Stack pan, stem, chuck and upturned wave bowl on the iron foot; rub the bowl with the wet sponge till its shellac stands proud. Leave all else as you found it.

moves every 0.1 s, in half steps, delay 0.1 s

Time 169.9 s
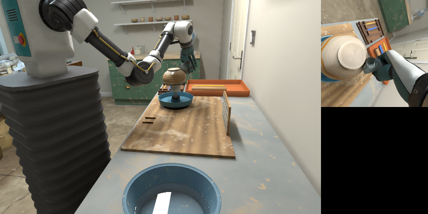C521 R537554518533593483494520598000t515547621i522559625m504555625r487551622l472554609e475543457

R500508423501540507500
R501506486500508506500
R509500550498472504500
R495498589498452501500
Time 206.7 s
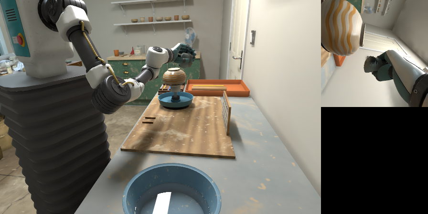C521 R537537502592535517494471595000t515547621i523559625m504556625r487551622l472554609e461544402

R533502514480490525500
R531508518478488529500
R532510522475488532500
R532516528472486538500
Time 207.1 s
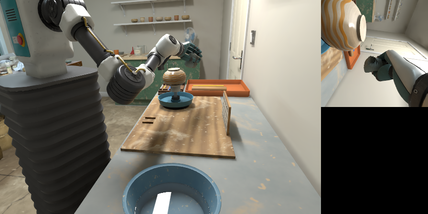C521 R544540505582555516490486598000t515547621i523559625m504556625r487551622l472554609e473538407

R528524536467484541500
R522530544467482544500
R511534553467480544500
R503540558467480544500
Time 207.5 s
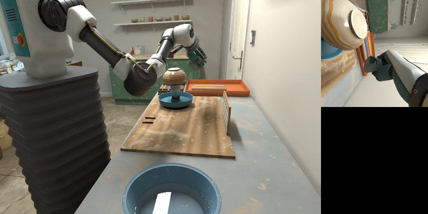C521 R549547513559580509479505598000t515547621i523559625m504556625r487551622l472554609e480540434

R495544562465482543500
R485544560469484540500
R476540552473486533500
R472532532481490524500
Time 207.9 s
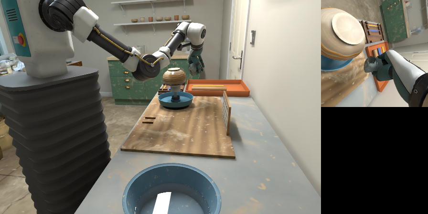C521 R546558525533594495464518592000t515547621i523559625m504556625r487551622l472554609e481534465

R471520509488494513500m501492496
R475510495
R481504493498500501500
R488500495
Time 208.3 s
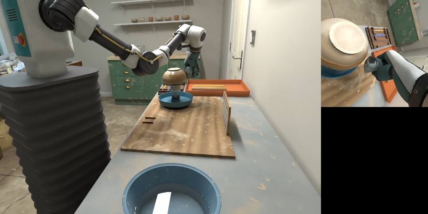C521 R541562526527596490460521589000t515547621i523559625m504556625r487551622l472554609e480534468

hold
hold
hold
hold
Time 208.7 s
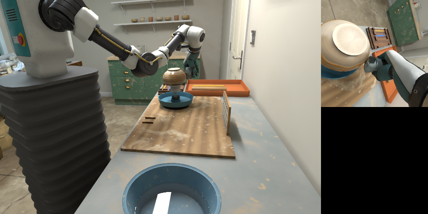C521 R541562526527596490460520589000t515547621i523559625m504556625r487551622l472554609e479535468

hold
hold
R495496497
hold
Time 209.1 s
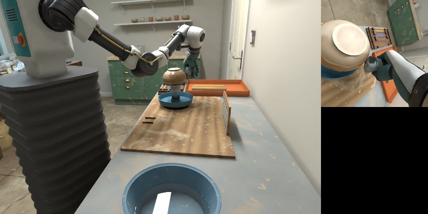C521 R540562526527596490460520590000t515547621i523559625m504556625r487551622l472554609e479535467

hold
hold
R493470485504512489500
R485448479507522481500
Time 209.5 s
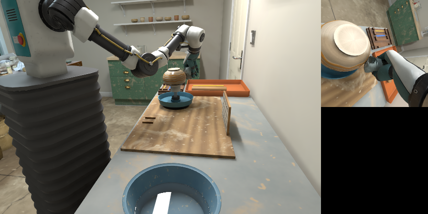C521 R540560525529595490464521591000t515547621i523559625m504556625r487551622l472554609e479537465

R461456504508500482500
R449478530507478489500
R477488507503494492500
R513488463502524493500
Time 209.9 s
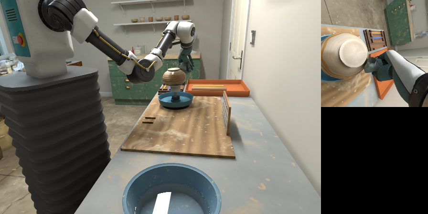C521 R534554527538592496462519590000t515547621i523559625m504556625r487551622l472554609e475541464

R521492429502542496500
R510498431502538499500
R501498486498506501500
R496496548498470504500
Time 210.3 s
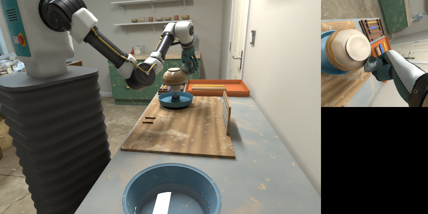C521 R538554514538591487486519597000t515547621i523559625m504556625r487551622l472554609e476543452

R478500582497452505500
R466508574497456505500
R491508521498488504500
R526504459500524503500
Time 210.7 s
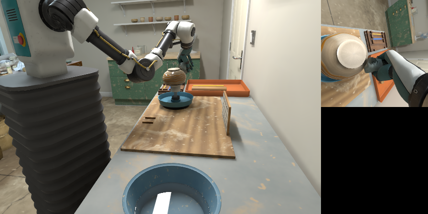C521 R534555528537593495460520589000t515547621i523559625m504556625r487551622l472554609e475540465

R532500420501544502500
R513498423502540499500
R496490483502506496500
R483482551502472493500
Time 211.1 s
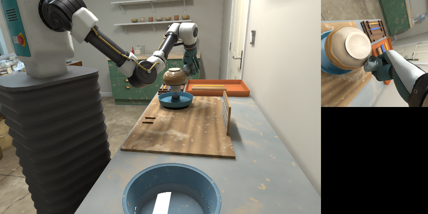C521 R539556515535593488482519596000t515547621i523559625m504556625r487551622l472554609e478542453

R463484579502454493500
R454490563502456493500
R482494510502488496500
R520494459502526499500
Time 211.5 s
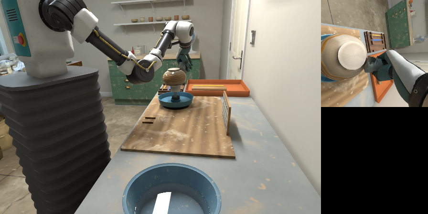C521 R533554529540591500457519588000t515547621i523559625m504556625r487551622l472554609e475541463

R530500427498544501500
R520504431498540504500
R511506488497508505500
R501508554497472508500
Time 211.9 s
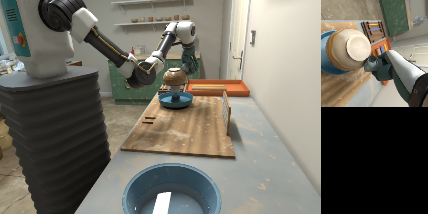C521 R539555516537592489478520596000t515547621i523559625m504556625r487551622l472554609e477542454

R479516589495454512500
R465528580492456515500
R498540520492488518500
R540546455491524521500
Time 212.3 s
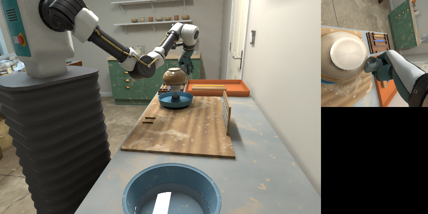C521 R534560531530595494453520586000t515547621i523559625m504556625r487551622l472554609e476538469

R544546410491544521500
R521544408492542518500
R501534470493512514500
R489520546496478511500
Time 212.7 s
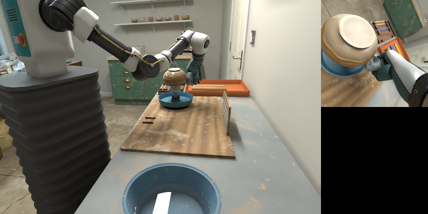C521 R541571515512598482472521594000t515547621i523559625m504556625r487551622l472554609e481536461

R466508587497458508500
R444502585497452505500
R468500533498478501500
R517500464500516500500
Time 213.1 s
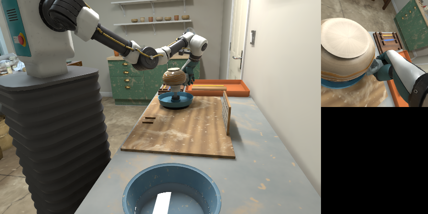C521 R534573531512598483448521583000t515547621i523559625m504556625r487551622l472554609e479530477

R539500416500540500500
R526498404500546500500
R506496461502520499500
R494494542503482497500
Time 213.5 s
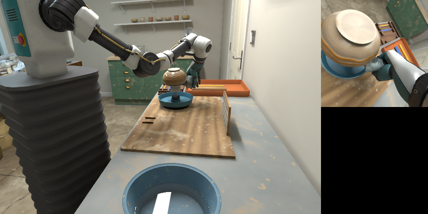C521 R540574515507598480470521593000t515547621i523559625m504556625r487551622l472554609e481534464

R472486593502458496500
R447478592502452493500
R472476538503478492500
R522480471505516490500
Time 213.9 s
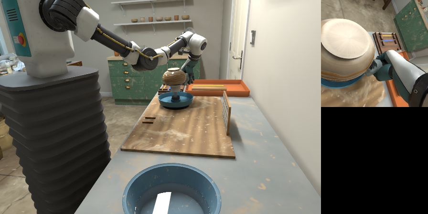C521 R534572531515598485447520582000t515547621i523559625m504556625r487551622l472554609e479530476

R546480418505540488500
R535476402507544486500
R507466459507518486500
R488456544505482488500
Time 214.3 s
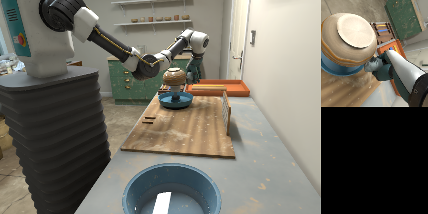C521 R542568516519597484471521593000t515547621i523559625m504556625r487551622l472554609e480537461

R463452592507460486500
R441456585507456486500
R447472548505466490500
R469486519503482495500
